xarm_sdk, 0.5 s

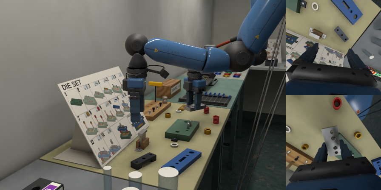R 362 -70 93, 0 -1 -100, -62 79 0, 41. L 566 271 162, 0 0 -100, 0 100 0, 94. Base. Camera 440 1158 450, 12 -96 -25, -99 -12 0
right.set_servo_cartesian([362.1, -70.0, 93.5, -179.7, -0.2, -141.9])
right.set_gripper_position(367)
left.set_servo_cartesian([565.8, 271.2, 161.7, 179.9, -0.1, -180.0])
left.set_gripper_position(850)
base.move(0.0, 0.0, 0.0)

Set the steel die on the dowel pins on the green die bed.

right.set_servo_cartesian([388.7, 28.2, 80.6, -179.8, -0.1, -111.4])
right.set_gripper_position(277)
left.set_servo_cartesian([565.0, 271.4, 162.0, 180.0, 0.0, -180.0])
